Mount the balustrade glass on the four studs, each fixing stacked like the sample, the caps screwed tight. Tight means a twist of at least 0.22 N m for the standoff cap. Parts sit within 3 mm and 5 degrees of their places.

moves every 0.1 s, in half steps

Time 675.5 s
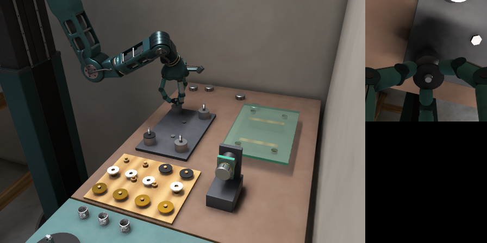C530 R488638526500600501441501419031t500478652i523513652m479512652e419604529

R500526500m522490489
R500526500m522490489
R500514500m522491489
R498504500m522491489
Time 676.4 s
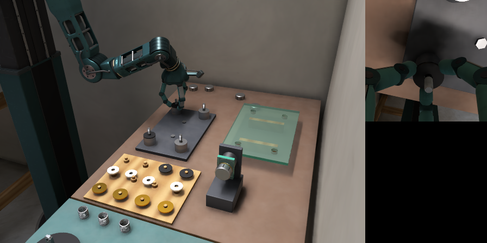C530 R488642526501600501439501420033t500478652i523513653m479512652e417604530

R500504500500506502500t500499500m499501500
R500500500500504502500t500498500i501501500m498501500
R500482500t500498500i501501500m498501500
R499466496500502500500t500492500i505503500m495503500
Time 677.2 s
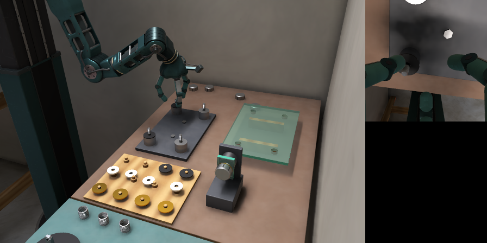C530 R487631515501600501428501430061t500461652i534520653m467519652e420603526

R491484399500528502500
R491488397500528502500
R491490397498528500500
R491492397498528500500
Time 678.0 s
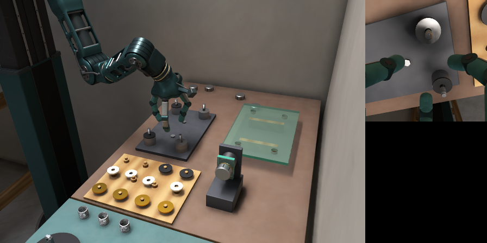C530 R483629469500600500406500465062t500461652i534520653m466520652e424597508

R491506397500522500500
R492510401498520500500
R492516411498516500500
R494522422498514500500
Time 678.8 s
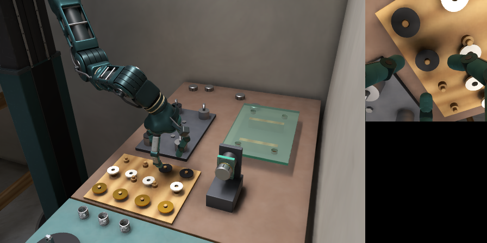C530 R481638439500600500401500483062t500461652i534520653m466520652e426587491

R501514496
hold
hold
R500502500i499499500
R500518502t500505500i495497500m504498500
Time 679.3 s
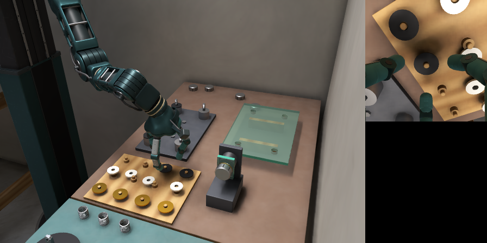C530 R481639439500600500401500483062t500461652i534520653m466520652e426587490

R500534502
R500538502t500505500i495497500m504498500
R500530500t500505500i495497500m504498500
R500518500t500505500i495497500m504498500
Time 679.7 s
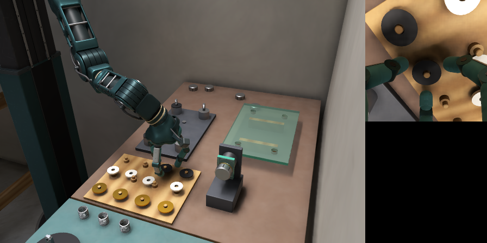C530 R481647439500600500401500483050t500467652i528516653m470517652e426588491

R500508500t500505500i495497500m504498500
R500504500t500505500i495497500m504498500
Rt500505500i495497500m504498500
Rt500505500i495497500m504498500
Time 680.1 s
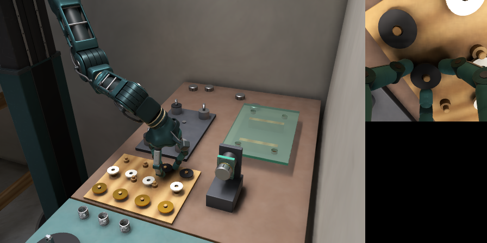C530 R481648439500600500401500483038t500473652i523513653m475515652e426588491

R500500500t500505500i498499499m504498500
Rt500499500i499500499m504498500
Rt500503499i494497498m504498499
R500498502t500506497i490494496m508496496
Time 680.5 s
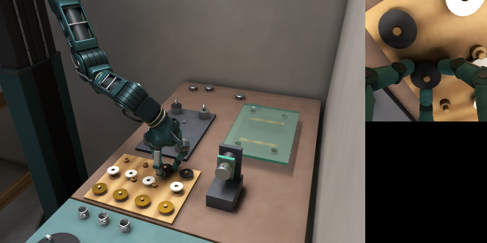C530 R481648439500600500401500483035t500474653i522513653m477513653e426588491

R500482502t500511495i485491493m512493494
R501464504t500513495i483490492m515492493
R510454522500496500500
R519450542500492500500
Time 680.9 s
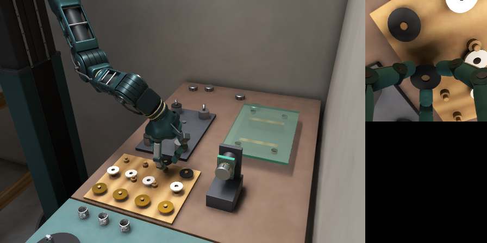C530 R481641441500600500402500482032t500476652i520511652m477513652e426588492

R526448556500488500500i485491493m515491493
R529450562500484500500t500512495i484491492m516491492
R527456560502486500500t500514494i482489491m518489491
R524462555502488500500t500515493i480488489m520488489
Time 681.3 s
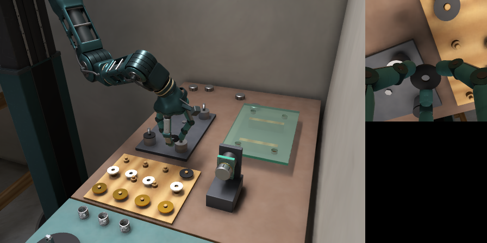C530 R487630454500600500404500472032t500477652i520511652m477513652e428591497

R522470547500488500500t500514494i482490491m518489491
R517478540500490500500t500511496i485492493m515491493
R513488531502492500500
R510496520502494500500
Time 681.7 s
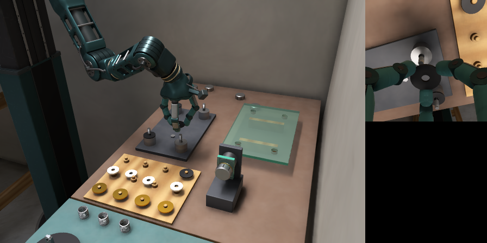C530 R491625463500600500406500465032t500476652i520511652m477513652e431591500

R506500509t500511495
R502500502
hold
hold
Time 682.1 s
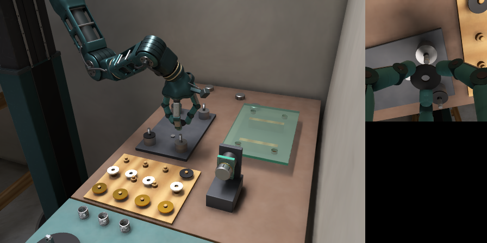C530 R492625464500600500407500464032t500477652i520511652m477513652e431591501

R500530498
R501558494
R499548496
R500522498t500512495i484491492m516490492
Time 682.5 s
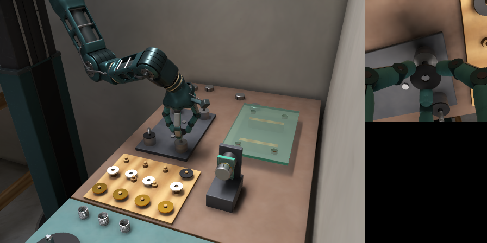C530 R492634464500600500407500464032t500477652i520511652m477513652e430592502

R500512500t500511496i485492493m515491493
R500510502m515491493
R500516502m515491493
R500524500
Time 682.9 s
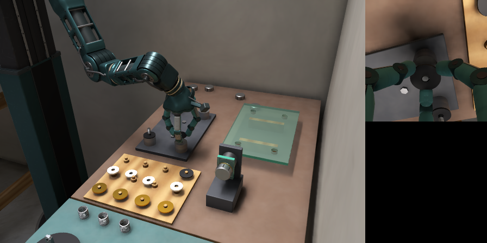C530 R492637464500600500407500464032t500476652i520511652m477513652e429593502

R500528500
R500526500
R500514500
R500504500
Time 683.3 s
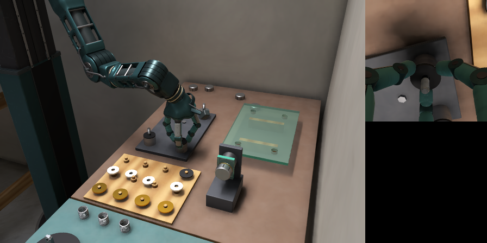C530 R492641464500600500407500464032t500476652i520511652m477513652e429593503

Rt500513494i483491492m517489491
Rt500515494i481490491m519488490
Rt500512495i485492493m516490493
R500502500500502502500t500504499i495497498m505497498
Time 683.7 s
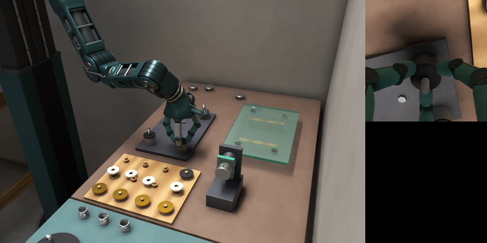C530 R492641464500600500407500464031t500477652i520511652m477513652e429593503

R500502502500504502500t500499500i501500500m499500500
R500502500500506500500t500498500i501501500m499501500
R498500500500506500500t500498500i501501500m499501500
R498488500t500498500i502501500m498501500
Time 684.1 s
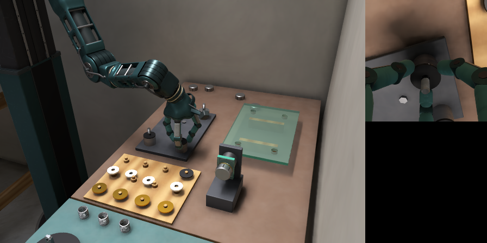C530 R492642464500600500406500467036t500474652i522512652m475514652e428594503

R500474498500502500500t500494500i506504500m495503500
R502462490500508500500t500488500i511506500m491505500
R502462476500516500500t500489500i511506500m491505500
R507476452500530500500t500492500m495503500
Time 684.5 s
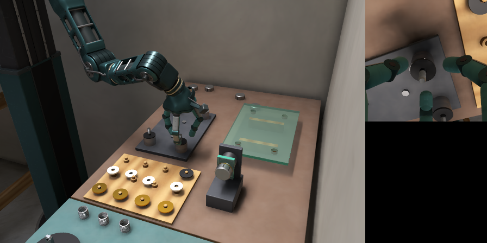C530 R492635461500600500404500473055t500464652i530517653m468518652e430592502

R508494434500544500500
R509504428500550500500
R509508428500550500500
R508510436498546500500
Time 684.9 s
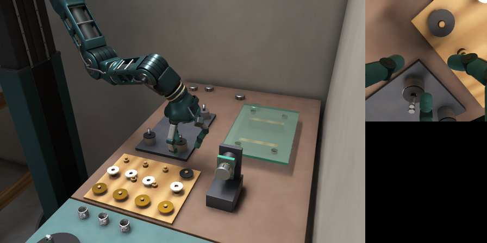C530 R494635446500600501400500509062t500461652i534520653m466520652e433587495

R506512444498540500500
R507512452498534500500
R506512458498526500500
R504514470498518500500
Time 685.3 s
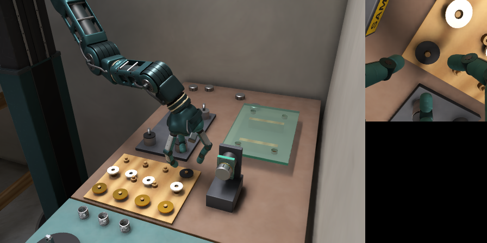C530 R496637435500600500406499535062t500461652i534520653m466520652e435582490

R503514482498512500500
R501508492498506500500
R500502498
hold
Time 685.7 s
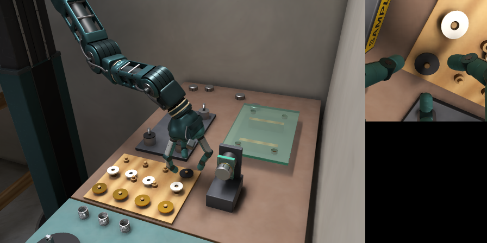C530 R496639432500600500408500540062t500461652i534520653m466520652e436581489

hold
R500518502t500505500i496497500m504498500
R500536502
R500538502i496497500m504498500
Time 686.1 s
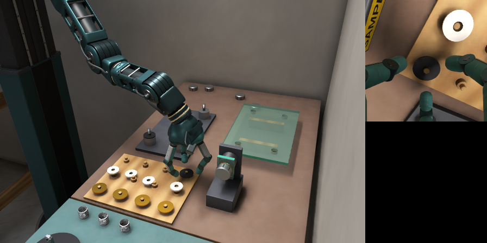C530 R496644433500600500408500540054t500465652i531518653m469518652e436581489

R500530500t500505500i496497500m504498500
R500518500i496497500m504498500
R500508500t500505500i496497500m504498500
R500504500t500505500i496497500m504498500
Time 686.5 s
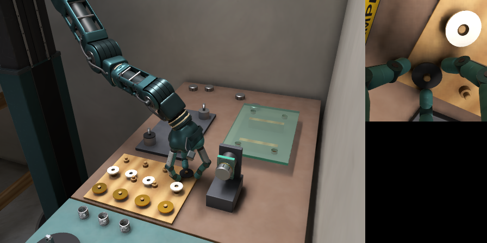C530 R496648433500600499408500540044t500470652i526515652m473516652e436580489

R500504500i496497500m504498500
Rt500504500i496497500m504498500
Rt500504500i496497500m504498500
Rt500504500i496497500m504498500
Rt500501499i498499499m502499499
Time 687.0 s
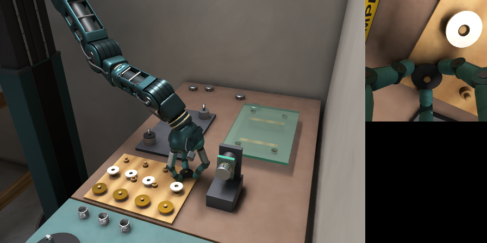C530 R496648433500600499408500540036t500475653i522513653m476514653e436580489

R500498502t500504498i493496497m507496497
R499480504t500510496i486492493m514492494
R502462511t500516493i479488488m521488489
R507456536502494500500t500517493i479488488
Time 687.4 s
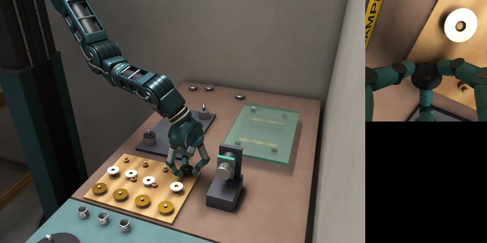C530 R496644434500600499408500540032t500476652i521512652m478513652e436582490

R514460566502488500500i480488489m521488489
R518464587500484500500t500515494i481489490
R520466597500482500500t500514494i483490491
R522468600500480500500
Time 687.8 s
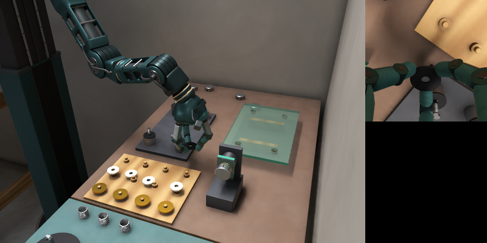C530 R500636451500600499404500529031t500477651i519511651m476514652e434589500

R522468600500480500500
R520470599502480500500
R522472600502478500500
R522474600502478500500i482491492
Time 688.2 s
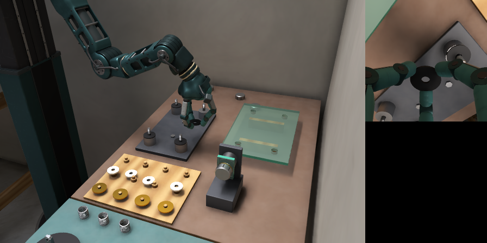C530 R504629473501600499401501513031t500477651i519511651m476514652e434593510

R522476600502478500500i482492492
R522480602500476502500i482492492
R522482602500476500500i482492491m522486488
R521484593502478500500i482492491
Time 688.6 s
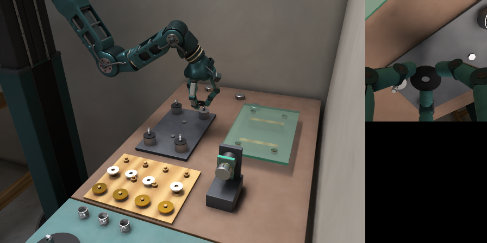C530 R509624496501600499400500496031t500477651i519511651m476514652e436595519

R519490583502480500500i482492491m522486488
R515496570500482500500i482492491m522486488
R512504557500486500500i482493491m522486488
R509510538502490500500i482493491m522486488
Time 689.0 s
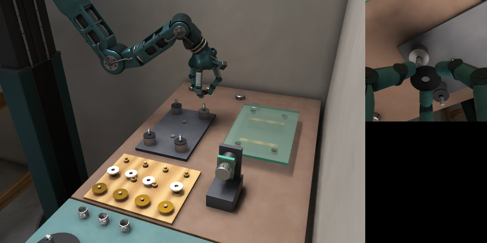C530 R513623512500600499402500482031t500477651i519511651m476514652e438595525

R506516523502494500500i482493491m522486488
R502512511i482493491m522486488
Ri482493491m523486488
Rt499513494i481494491m523486488
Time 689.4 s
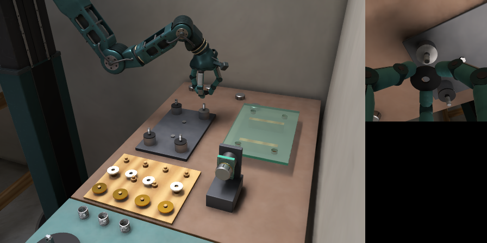C530 R513625515500600499402500479031t500477651i519511651m476514652e438595526

Rt499513494i481494491m523486488
R500504498t499513494i481494492m523486488
R503532494504500501500t499513494i481494492m523486488
R503558493508500500500t499513494i481494492m523486488
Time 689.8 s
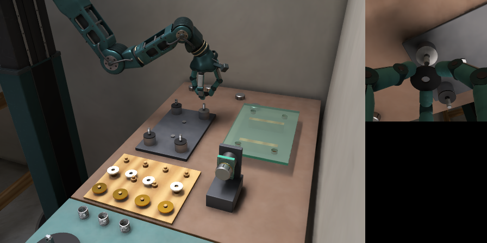C530 R514628515500600501402500479031t500477651i519511651m476514652e437596525

R501548494506500499500t499513494i481494491m523486487
R500522498t499513494i481495491m523486487
R500510500t499513494i481495491m523486487
R500512500t499513494i481495491m523485487
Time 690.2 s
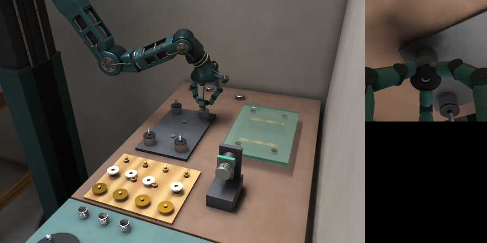C530 R514635514500600504402501479031t500478651i519511651m476514652e435597525

R500516500t499513494i482495491m523485487
R500522500t499513494i482495491m523485487
R498528500t499513494i482496492m523485487
R500526500t499513494i482496492m523485487
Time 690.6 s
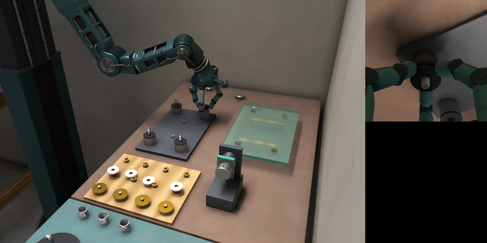C530 R514640514500600503402501479031t500478651i519511651m476514652e434597525

R500516500t499513494i482496492m523485487
Rt499512494i482496492m523485487
Rt499512495i482496492m523485487
Rt499512495i482497493m523485487
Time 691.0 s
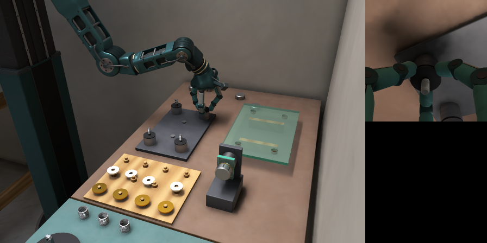C530 R514642514501600503402501479031t500478651i519511651m476514652e434597525

Rt499509496i487496495m518488491
R500504500500498502500t500503499i495499499m506496498
R500504500500496502500t500499500i500500499m500500501
R500504500500494500500i500500499m501500500
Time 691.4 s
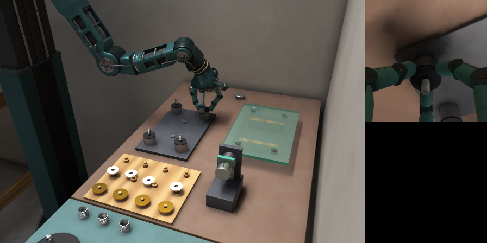C530 R514642514500600503403501478034t500477651i520511651m474515653e434597525

R500502500502494500500i499500500
R498486500t500501500m502499499
R498470498498498500500
R502466488490492498500
